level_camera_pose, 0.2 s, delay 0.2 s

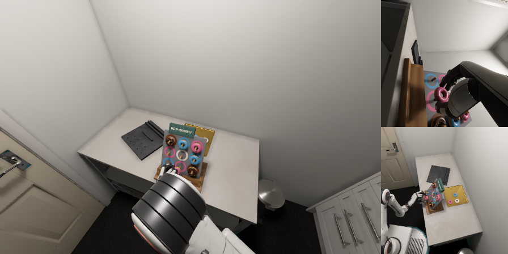R -85 725 375, 32 39 87, -68 -54 49, 46, tips 21 30 177, 34 97 178, 9 98 178, -14 58 89, -30 57 80. Base. Head 42 45. Camera 848, 0 70 71, 100 0 0
R479681344532539587432446549046t500500500i500500500m500500500r500500500l500500500 B500500500 E500500

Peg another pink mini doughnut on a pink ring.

R480681343535537586432447550042t501503500i500498499
